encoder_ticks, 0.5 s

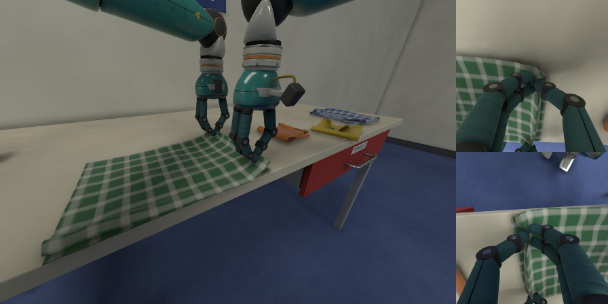R joints 111 47 -88 103 -87 75 138, 467 -49 841, 0 2 -100, -52 85 2, 0, tips 0 -13 146, 12 3 146, -12 3 146. L joints 110 28 -83 52 -85 83 -12, 623 45 840, -1 2 -100, 52 -86 -2, 0, tips 0 11 147, 12 -6 147, -12 -3 147. Torso joints 414. Base. Head 0 26. Camera 192 0 976, 90 0 -44, 0 -100 0
3307,2583,1050,3219,1055,2903,3617,0,0,-13,146,12,3,146,-12,3,146,3296,2370,1101,2638,1079,2996,1910,0,0,11,147,12,-6,147,-12,-3,147,414,0,0,2048,2048,2342

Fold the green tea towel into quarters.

3315,2581,1055,3215,1065,2915,3614,0,0,-2,141,12,-3,143,-12,-5,143,3299,2381,1106,2652,1081,2996,1914,0,0,-2,141,12,3,143,-12,7,143,414,0,0,2048,2048,2342
